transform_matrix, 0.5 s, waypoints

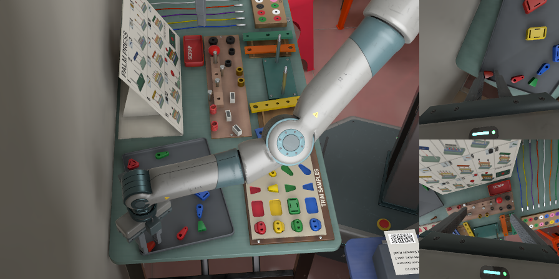R 597 85 977, 0 0 -100, 0 -100 0, 128. L 538 738 745, 0 0 -100, -49 -87 0, 31. Camera 170 1288 2029, 21 -57 -80, -95 -32 -2
right matrix: 1.000 -0.001 -0.002 0.597 -0.001 -1.000 -0.002 0.085 -0.002 0.002 -1.000 0.977; gripper: 0.128
left matrix: 0.872 -0.490 0.005 0.538 -0.490 -0.872 0.000 0.738 0.004 -0.002 -1.000 0.745; gripper: 0.031

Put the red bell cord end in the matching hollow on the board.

right matrix: 1.000 -0.001 -0.002 0.597 -0.001 -1.000 -0.001 0.085 -0.002 0.001 -1.000 0.977
left matrix: 0.872 -0.490 0.005 0.539 -0.490 -0.872 0.001 0.738 0.004 -0.003 -1.000 0.757; gripper: 0.023
